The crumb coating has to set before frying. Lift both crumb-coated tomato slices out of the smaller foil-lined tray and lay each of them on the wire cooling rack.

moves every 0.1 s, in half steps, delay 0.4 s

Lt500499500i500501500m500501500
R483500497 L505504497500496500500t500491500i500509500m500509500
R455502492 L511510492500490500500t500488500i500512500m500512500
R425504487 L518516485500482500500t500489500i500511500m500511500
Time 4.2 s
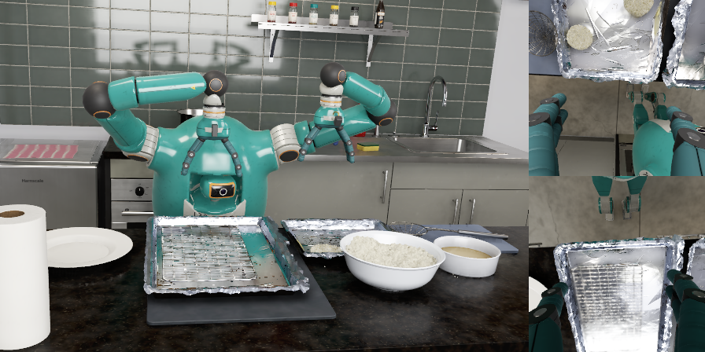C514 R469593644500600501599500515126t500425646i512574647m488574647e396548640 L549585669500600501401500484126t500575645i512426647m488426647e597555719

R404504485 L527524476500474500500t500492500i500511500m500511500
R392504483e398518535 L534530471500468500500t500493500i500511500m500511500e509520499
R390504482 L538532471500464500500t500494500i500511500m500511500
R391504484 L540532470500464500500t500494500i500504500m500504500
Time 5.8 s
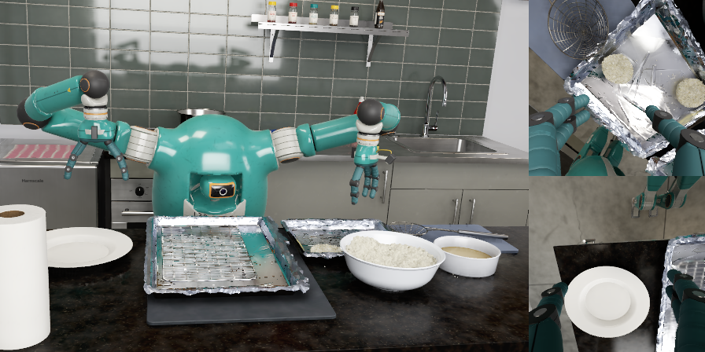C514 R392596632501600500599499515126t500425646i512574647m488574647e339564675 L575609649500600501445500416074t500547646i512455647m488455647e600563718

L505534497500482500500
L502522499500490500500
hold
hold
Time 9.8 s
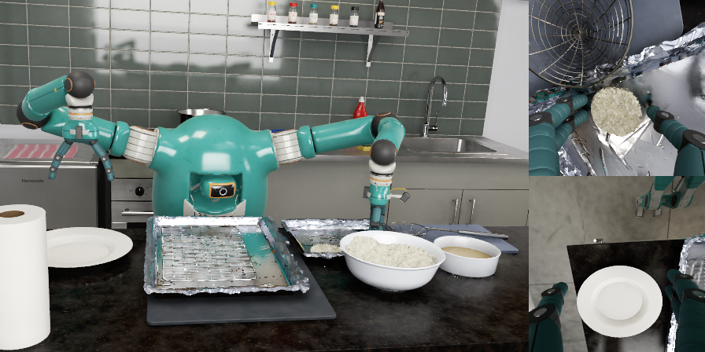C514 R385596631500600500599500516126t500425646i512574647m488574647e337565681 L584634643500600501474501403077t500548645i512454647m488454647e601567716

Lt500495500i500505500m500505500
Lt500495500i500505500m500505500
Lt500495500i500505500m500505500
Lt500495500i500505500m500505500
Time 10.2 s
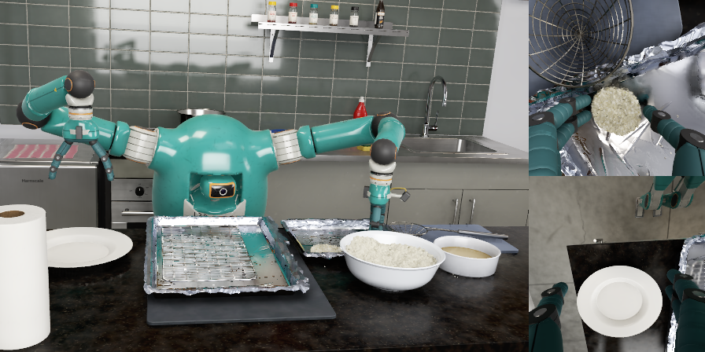C514 R385596631500600500599500516126t500425646i512574647m488574647e337565681 L584633643500600501474501403067t500543645i512459647m488459647e601567716

Lt500500499i500505500m500500499
Lt500497500i500502500m500502500
Lt500496500m500503500
Lt500495500m500503500
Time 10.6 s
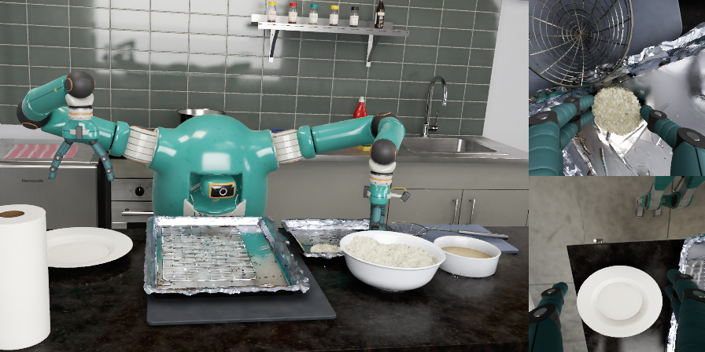C514 R385596631500600500599500516126t500425646i512574647m488574647e337565681 L584633643500600501474501403057t500538646i512464647m488463647e601567716

L500498500t500495499i500502499
L500488500
L500472500i500503499m500503499
L497452500
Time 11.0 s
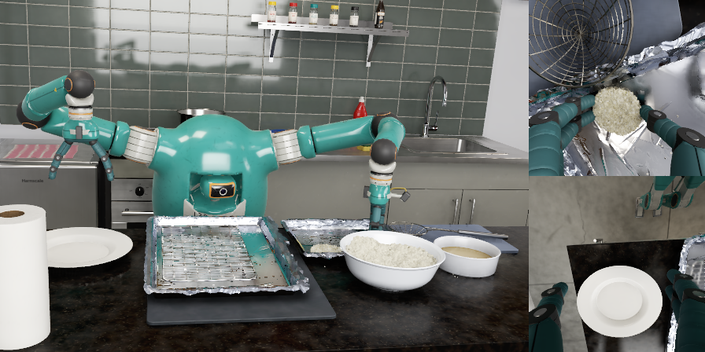C514 R385596631500600500599500516126t500425646i512574647m488574647e337565681 L584633643500600501474501403056t500538646i512465647m488464647e601567716

L486438498500502500500
L457438491500504500500
L426448486500506500500
L406466481500508500500
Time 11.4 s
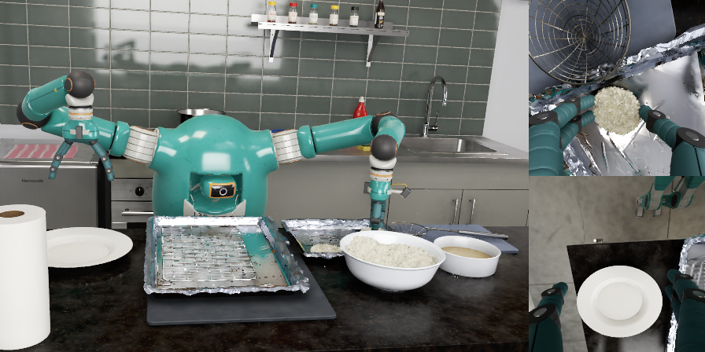C514 R385596631500600500599500516126t500425646i512574647m488574647e337565681 L584629643500600501474501403055t500537645i512465646m488465646e601567716

L396482478500510500500e478478445
L393494477500508500500e473478438
L393498477500508500500e468478434
L393500477501508502500e464480432
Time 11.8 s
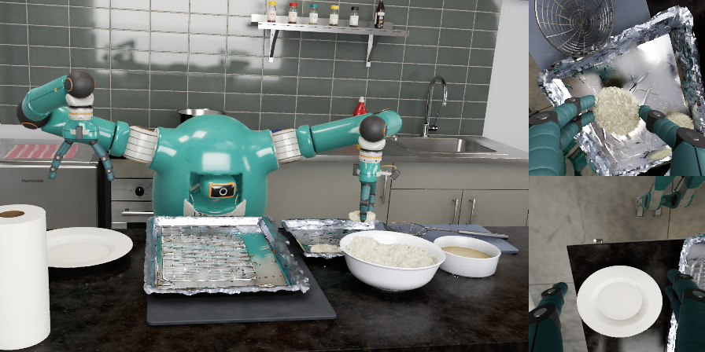C514 R385596631500600500599500516126t500425646i512574647m488574647e337565681 L573617641500600500471500404054t500536645i512465646m488465646e600564712

L393500477501508502500e459482431
L393500477498508501500e452482431
L393498477498510501500e444482432
L393498477498510501500
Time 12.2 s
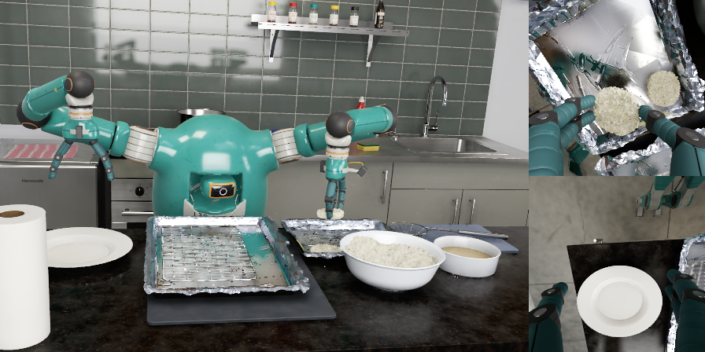C514 R385596631500600500599500516126t500425646i512574647m488574647e337565681 L549615636500600501464501407054t500536645i512465646m488465646e594560699

L395500479500508500500
L395500479501508502500
L393498477500508503500
L393498477498508501500e416488447
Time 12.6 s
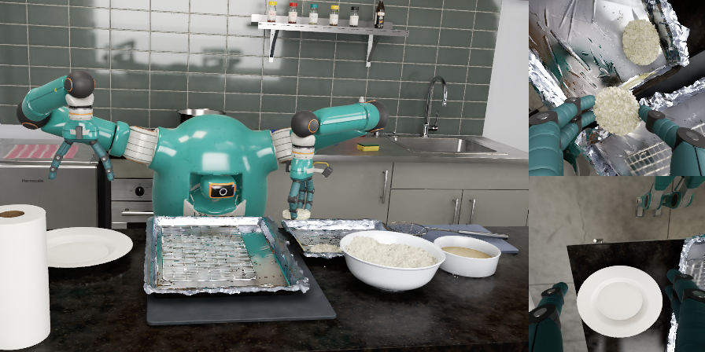C514 R385596631500600500599500516126t500425646i512574647m488574647e337565681 L526615631500600501458501409054t500536645i512465646m488465646e583555683

L395500479500508500500
L395506479500508500500
L400514480498508501500
L420528483498508501500
